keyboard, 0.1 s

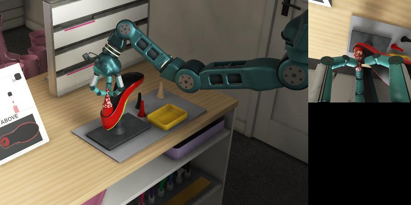R -122 860 1471, 0 100 0, 87 0 48, 16, tips 0 -14 136, 19 11 137, -11 7 136. Base. Camera 1955, 2 52 86, 100 -5 0

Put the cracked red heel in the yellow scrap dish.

> r12 x15
